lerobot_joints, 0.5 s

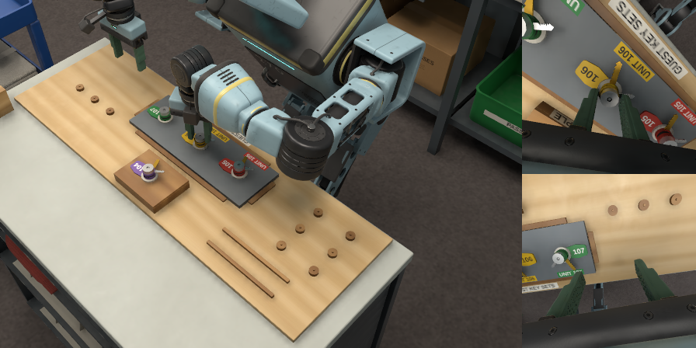R joints 142 54 -80 119 -66 106 65, 409 -240 153, -1 0 -100, 8 -100 0, 70. L joints 132 15 -85 108 -79 94 -57, 409 1 61, 0 -1 -100, -48 88 -1, 31. Torso joints 332. Base. Camera 1026 804 1097, -46 -45 -76, -70 72 0
{"right_j1.pos": 142.0, "right_j2.pos": 53.9, "right_j3.pos": -80.1, "right_j4.pos": 118.9, "right_j5.pos": -66.1, "right_j6.pos": 106.4, "right_j7.pos": 65.2, "right_grip.pos": 64, "left_j1.pos": 131.8, "left_j2.pos": 15.0, "left_j3.pos": -85.0, "left_j4.pos": 108.3, "left_j5.pos": -78.9, "left_j6.pos": 93.6, "left_j7.pos": -57.0, "left_grip.pos": 28, "t1.pos": 331.8, "forward.pos": 0.0, "left.pos": 0.0, "turn_left.pos": 0.0}

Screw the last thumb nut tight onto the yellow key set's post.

{"right_j1.pos": 141.9, "right_j2.pos": 53.9, "right_j3.pos": -80.1, "right_j4.pos": 119.0, "right_j5.pos": -66.2, "right_j6.pos": 106.4, "right_j7.pos": 65.2, "right_grip.pos": 64, "left_j1.pos": 135.8, "left_j2.pos": 15.1, "left_j3.pos": -89.2, "left_j4.pos": 108.0, "left_j5.pos": -76.1, "left_j6.pos": 89.7, "left_j7.pos": 5.7, "left_grip.pos": 28, "t1.pos": 332.5, "forward.pos": 0.0, "left.pos": 0.0, "turn_left.pos": 0.0}
